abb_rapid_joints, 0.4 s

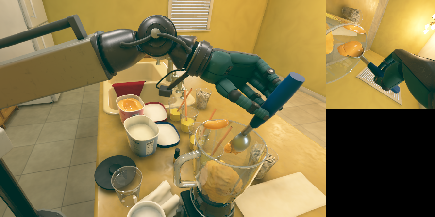R joints -31 107 244 -23 -40 -59, 850 384 1315, 85 -38 -35, 37 92 -10, 17, tips 16 29 122, 21 61 122, 4 60 123, -12 57 120, -27 56 107. Torso joints 701. Camera 818 62 1480, -40 74 -54, 87 49 3
MoveAbsJ [-30.9,106.9,243.6,-22.8,-40.0,-58.7], vmax, fine, tool0;
g_MoveTo 16.7;
Set_thumb [15.5,29.1,122.1];
Set_index [20.8,61.3,122.5];
Set_middle [3.9,60.2,122.8];
Set_ring [-11.7,57.2,119.9];
Set_little [-26.7,56.3,107.3];
Set_torso [701.0];

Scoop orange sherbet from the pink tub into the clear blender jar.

MoveAbsJ [-31.4,107.0,260.8,-22.4,-41.8,-60.2], vmax, fine, tool0;
g_MoveTo 1.6;
Set_thumb [14.7,62.7,106.1];
Set_index [20.4,41.6,115.6];
Set_middle [4.6,51.1,119.1];
Set_ring [-11.2,47.9,116.0];
Set_little [-26.6,56.2,107.5];
